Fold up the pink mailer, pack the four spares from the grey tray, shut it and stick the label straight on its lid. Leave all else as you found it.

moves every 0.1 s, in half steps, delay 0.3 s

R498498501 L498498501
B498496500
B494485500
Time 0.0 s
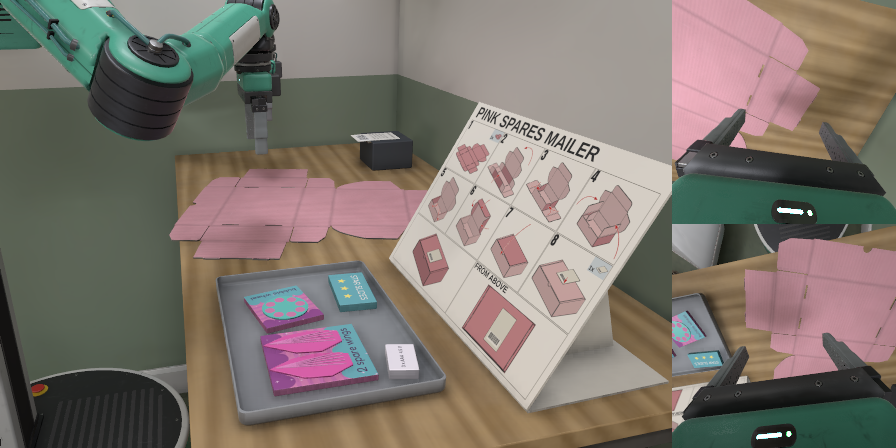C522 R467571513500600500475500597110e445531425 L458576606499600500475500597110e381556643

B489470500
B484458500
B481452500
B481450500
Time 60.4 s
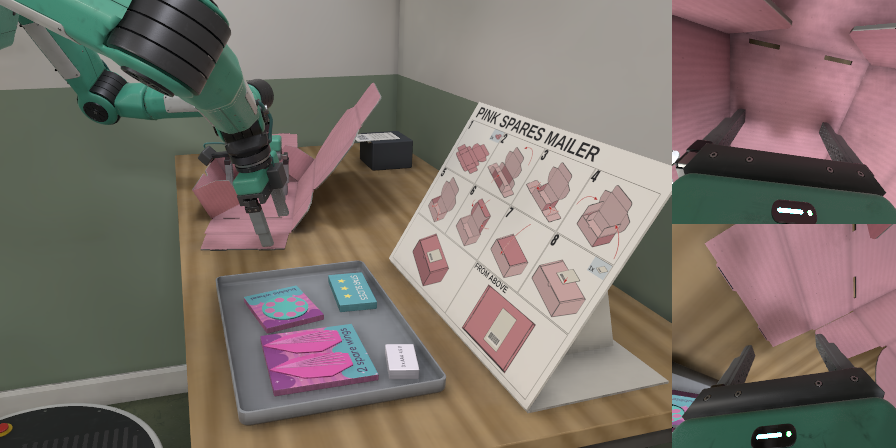C522 R480608500523596515523480595090e460516409 L457615574499600500600501502110e368563599

R532510564500498513500e512510574
R510502576e508512575
R501498552
R499500517
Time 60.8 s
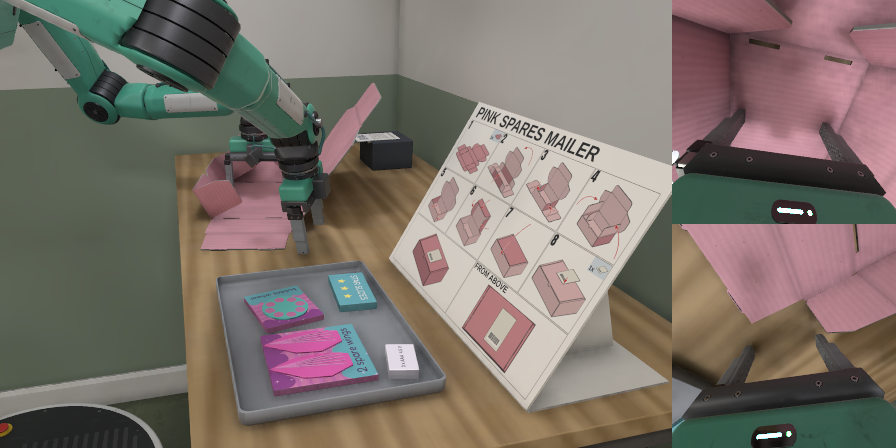C522 R493612507511598515525482595090e462517419 L457615574499600500600501502110e368563599

hold
hold
hold
hold
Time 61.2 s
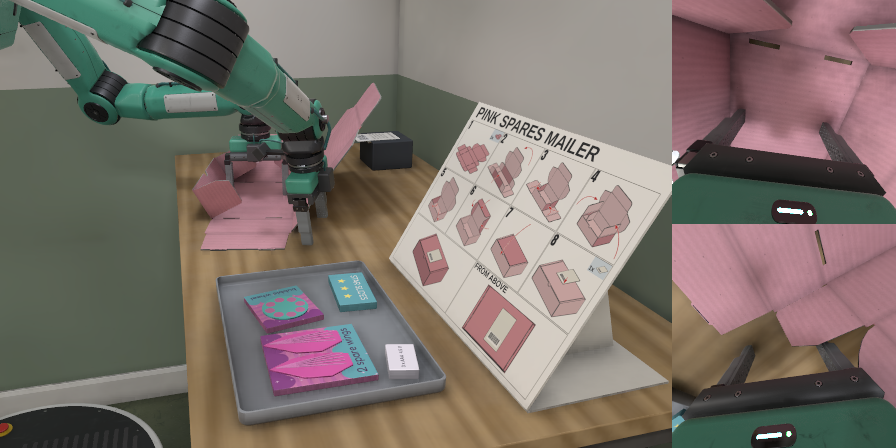C522 R493612513511598515525482595090e462518425 L457615574499600500600501502110e368563599

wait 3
R475480495501498496497
R452460492502496493489
R446458508501494489500
R449464532502490487480
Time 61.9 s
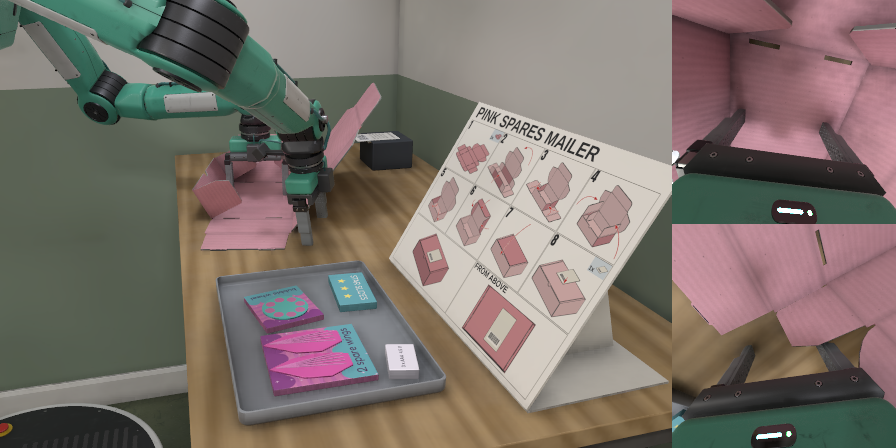C522 R491610513512598516524482595088e462517423 L457615574499600500600501502110e368563599

R448472549503488489500e506494525
R452480554502490491482e505498538
R463488563502488493500e504502547
R479494569502486493483e503504558
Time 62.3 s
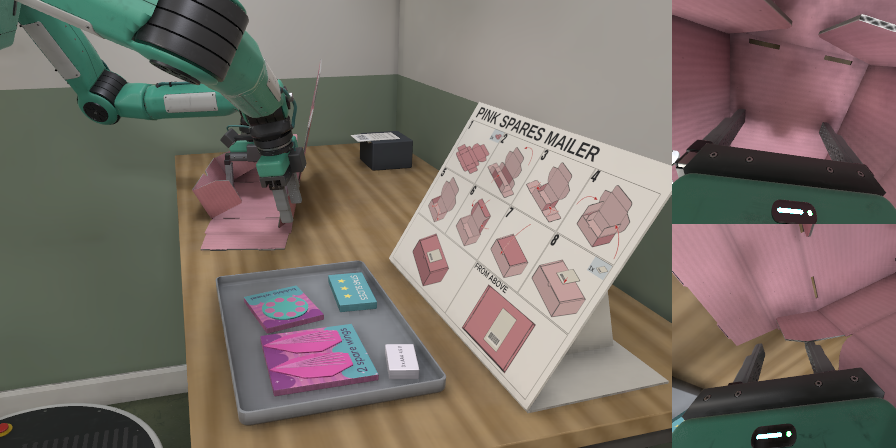C522 R479602518520596518516478596059e463515422 L457615574499600500600501502110e368563599

R497500572499486496500
R507508571498486499488
R515516564498488501500
R522520554498492501490
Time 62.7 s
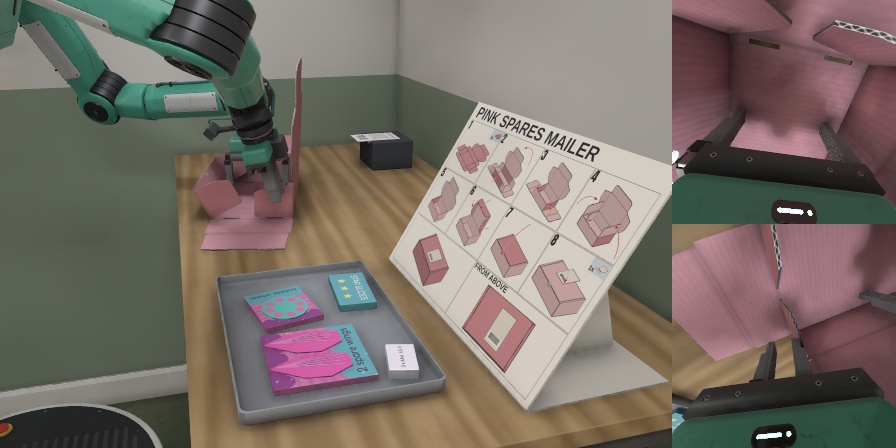C522 R474601533523595521506478597023e464516435 L457615574499600500600501502110e368563599

R523520543
R519518528500498500520
R495498489e503494491
R474474449502504499539e514480443
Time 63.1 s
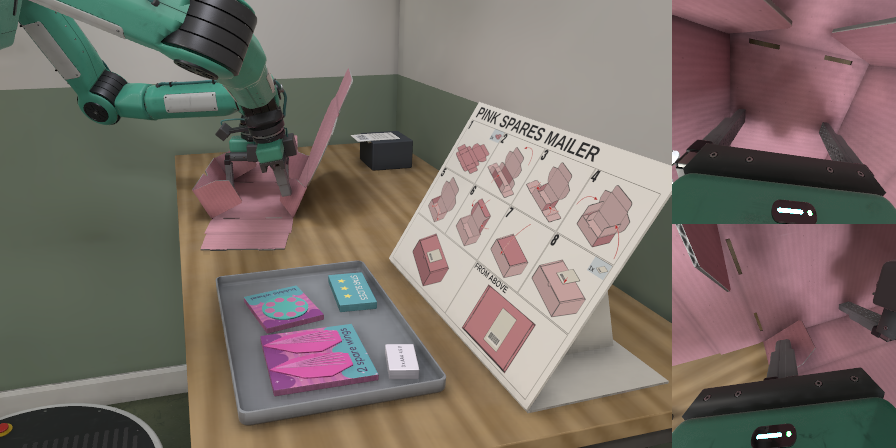C522 R479605545521596520500479598000e462518448 L457615574499600500600501502110e368563599

R473472425504510499500e514484421
R481480416504514501522e508492414 L498518499
R489492414502518501500e502496416 L497502497
R490498417499512502464e499494427 L497484490
